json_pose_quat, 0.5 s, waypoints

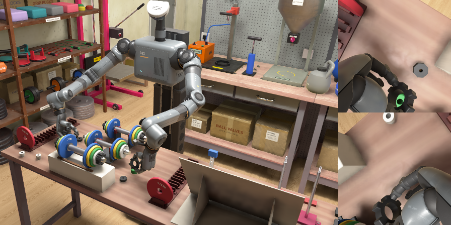R 618 -176 79, -14 89 -43, 39 -35 -85, 23, tips 16 18 123, 26 71 125, 6 45 63, -14 43 56. L 641 251 80, -25 -81 -54, -24 -49 84, 23, tips 16 -19 123, 26 -71 125, 6 -45 63, -14 -43 56. Base. Camera 1702 997 972, -79 -44 -43, -50 86 5
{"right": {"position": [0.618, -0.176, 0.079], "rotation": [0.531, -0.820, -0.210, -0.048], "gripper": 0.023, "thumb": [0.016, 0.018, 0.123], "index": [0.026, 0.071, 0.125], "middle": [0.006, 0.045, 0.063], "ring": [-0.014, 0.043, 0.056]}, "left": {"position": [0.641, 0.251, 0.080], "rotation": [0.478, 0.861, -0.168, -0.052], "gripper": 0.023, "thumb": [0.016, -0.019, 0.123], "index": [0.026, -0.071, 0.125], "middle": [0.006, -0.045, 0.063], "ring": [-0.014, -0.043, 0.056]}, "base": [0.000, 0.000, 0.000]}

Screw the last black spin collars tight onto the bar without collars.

{"right": {"position": [0.597, -0.169, 0.083], "rotation": [0.667, -0.734, -0.114, -0.061], "gripper": 0.008, "thumb": [0.017, 0.027, 0.122], "index": [0.025, 0.063, 0.124], "ring": [-0.013, 0.043, 0.056]}, "left": {"position": [0.612, 0.236, 0.085], "rotation": [0.604, 0.793, -0.040, -0.069], "gripper": 0.007, "thumb": [0.019, -0.037, 0.120], "index": [0.024, -0.053, 0.120], "ring": [-0.013, -0.043, 0.056]}}
